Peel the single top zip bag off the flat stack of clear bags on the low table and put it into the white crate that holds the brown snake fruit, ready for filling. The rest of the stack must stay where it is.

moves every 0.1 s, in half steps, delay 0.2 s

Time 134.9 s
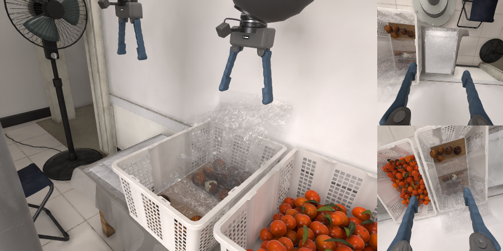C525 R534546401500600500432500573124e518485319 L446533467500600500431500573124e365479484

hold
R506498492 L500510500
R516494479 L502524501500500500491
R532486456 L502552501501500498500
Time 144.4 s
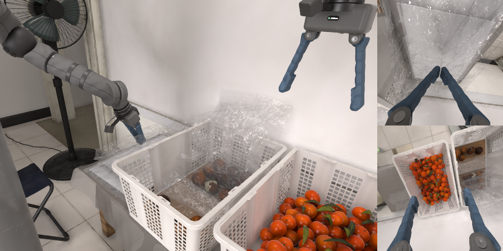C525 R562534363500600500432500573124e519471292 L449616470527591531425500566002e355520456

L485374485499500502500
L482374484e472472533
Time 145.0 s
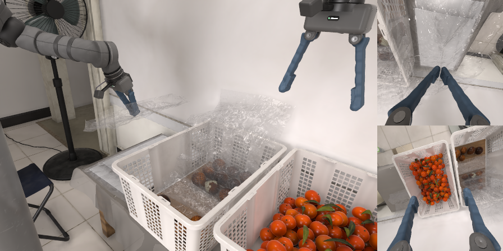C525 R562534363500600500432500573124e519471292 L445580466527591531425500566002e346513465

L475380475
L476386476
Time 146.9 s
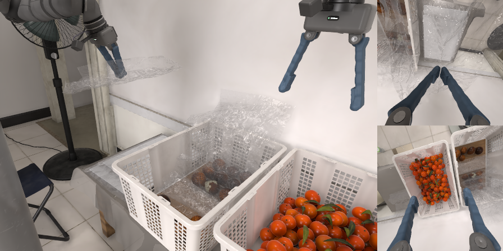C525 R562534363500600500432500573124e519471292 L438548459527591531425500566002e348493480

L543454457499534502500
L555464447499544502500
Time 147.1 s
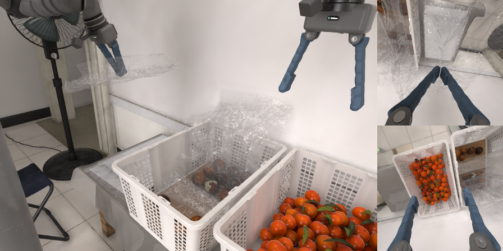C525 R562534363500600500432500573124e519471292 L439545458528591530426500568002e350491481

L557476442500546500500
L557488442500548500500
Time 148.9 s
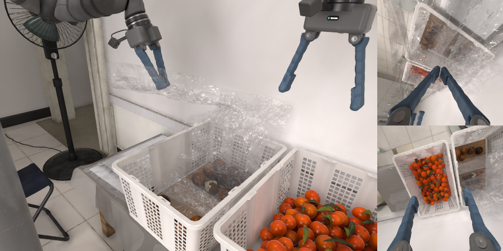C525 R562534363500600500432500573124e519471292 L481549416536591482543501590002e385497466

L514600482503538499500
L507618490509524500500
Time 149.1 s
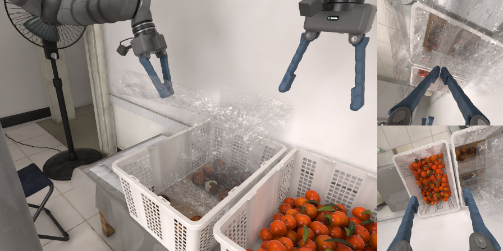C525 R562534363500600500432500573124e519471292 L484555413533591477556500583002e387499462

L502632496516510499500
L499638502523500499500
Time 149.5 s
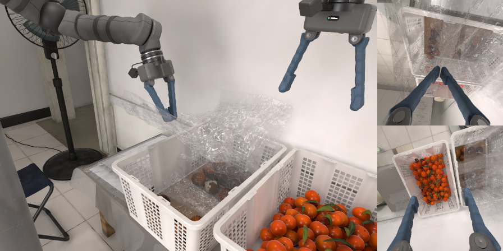C525 R562534363500600500432500573124e519471292 L485576411529593478567497574002e389507454

L500636504530496500500
L501628503527496501500
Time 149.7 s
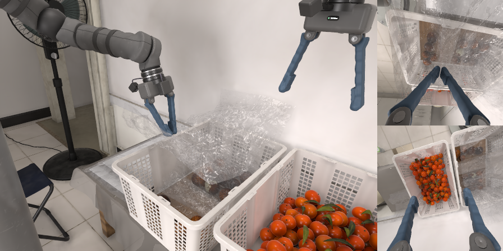C525 R562534363500600500432500573124e519471292 L485591412529595488566489574002e390511448

L500616504525496500500
L501600503519496499500
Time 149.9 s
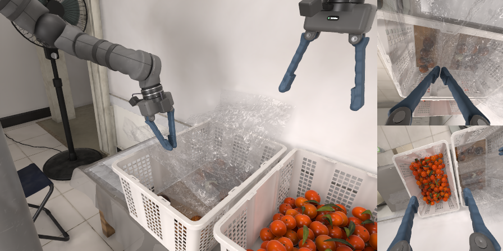C525 R562534363500600500432500573124e519471292 L485600412529595494566485574002e392514442

L499586502514496498500
L499576502
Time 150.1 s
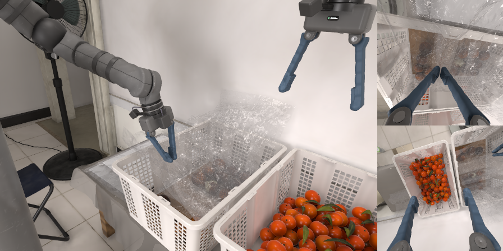C525 R562534363500600500432500573124e519471292 L485612412529596502565479573002e394516435

L499572502505498498500
L499564502
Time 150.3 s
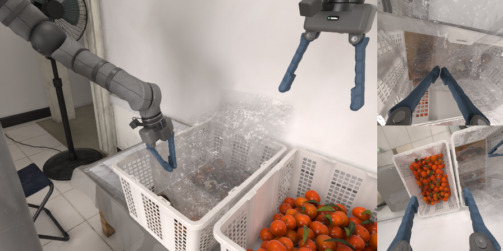C525 R562534363500600500432500573124e519471292 L485617412529596504564477573002e395518430

L499552502503500499500
L500532500
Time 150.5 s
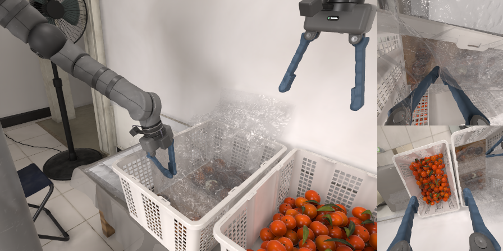C525 R562534363500600500432500573124e519471292 L485623412529596506564476573002e397518425

L500514500
hold
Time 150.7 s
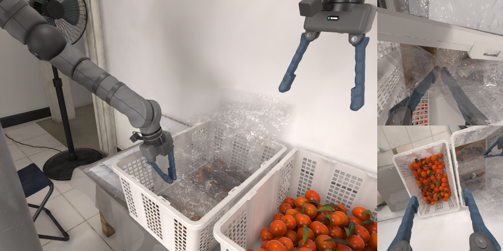C525 R562534363500600500432500573124e519471292 L485628412529596506564476573002e399518422

hold
hold
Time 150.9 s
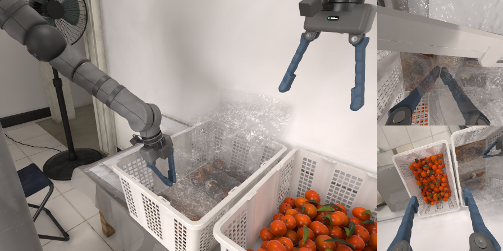C525 R562534363500600500432500573124e519471292 L485628412529595506564476573002e399518421

hold
L500500500500500500540
L500500500500500500540
L500500500500500500540
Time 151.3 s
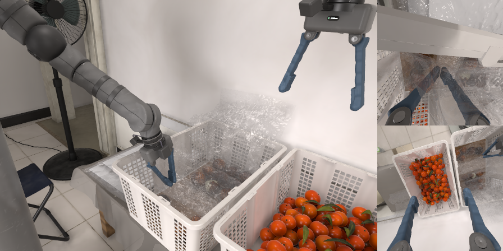C525 R562534363500600500432500573124e519471292 L485628412529595506564476573002e399518421

L500500500500500500540
L500500500500500500537
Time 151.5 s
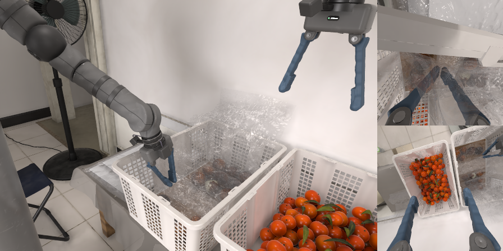C525 R562534363500600500432500573124e519471292 L485628412529595506564476573039e399518421

hold
hold
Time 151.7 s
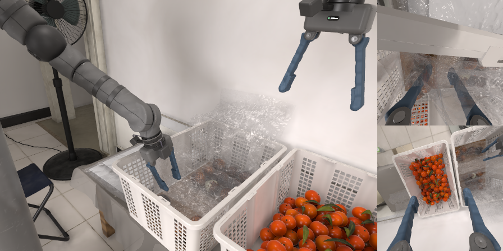C525 R562534363500600500432500573124e519471292 L485628412529595506564476573059e399518421

hold
L500494500
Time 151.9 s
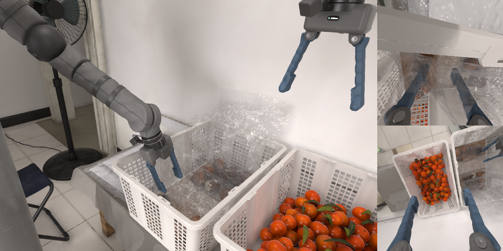C525 R562534363500600500432500573124e519471292 L485628412529595506564476573062e399518421

L498482499
L496464500
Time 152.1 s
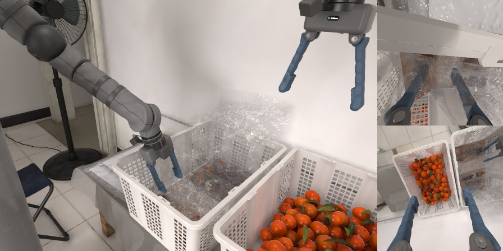C525 R562534363500600500432500573124e519471292 L485628412529595506564476573062e399518421

L492444498
L489424499e469496567
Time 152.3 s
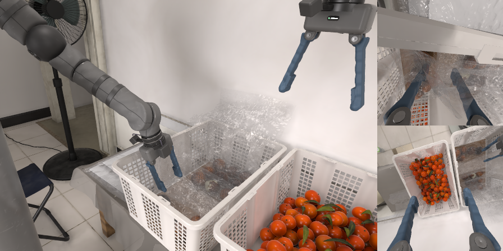C525 R562534363500600500432500573124e519471292 L485626412529595506564476573062e397519424

L486404497e468490574
L483388498499500502524e470484575
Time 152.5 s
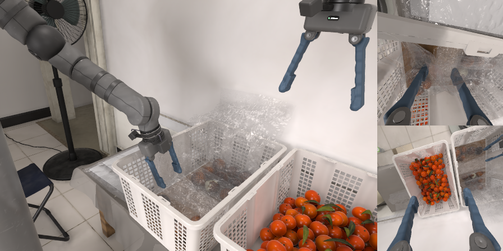C525 R562534363500600500432500573124e519471292 L484618412529595506564475573062e394519430

L481378497e473482569
L481374497499500502540e477478560
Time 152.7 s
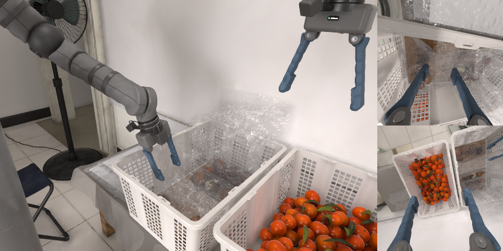C525 R562534363500600500432500573124e519471292 L482611412529595507564475573062e391518437

L482374495499500502540e485476555
L482378495499500502540
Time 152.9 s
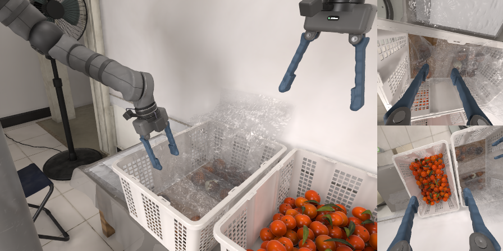C525 R562534363500600500432500573124e519471292 L481600412529595506564476573073e389516442

L484384496500500500525
L485398499
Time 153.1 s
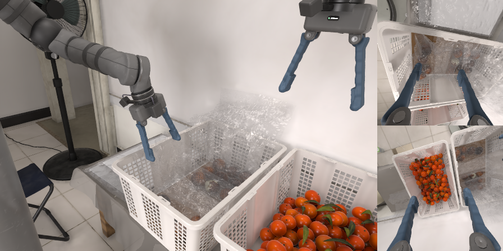C525 R562534363500600500432500573124e519471292 L479589411529595506564476573113e388514447

L488420498
L492446498
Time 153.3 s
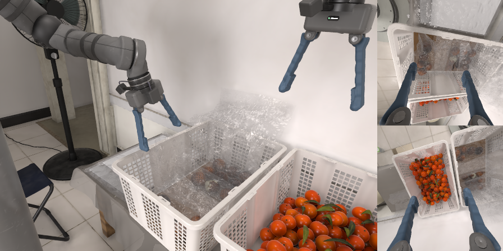C525 R562534363500600500432500573124e519471292 L478579411530595506564475573124e387512450

L496472498
hold
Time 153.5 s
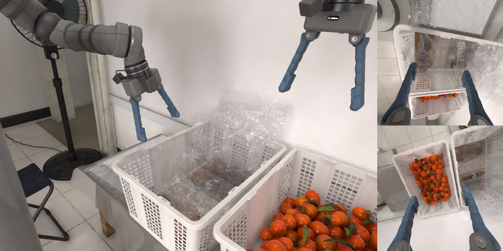C525 R562534363500600500432500573124e519471292 L477574411530595506563475573124e387510452

hold
hold
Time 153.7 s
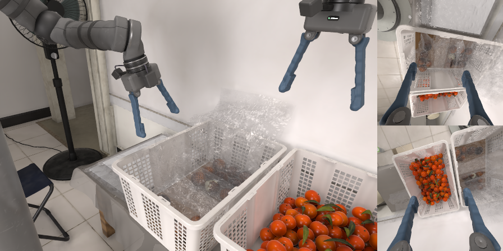C525 R562534363500600500432500573124e519471292 L477572411530595506564476573124e387510452

L500500500
hold
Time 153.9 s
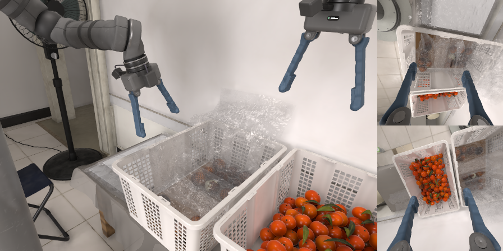C525 R562534363500600500432500573124e519471292 L477572411529595506564476573124e387510452

hold
hold
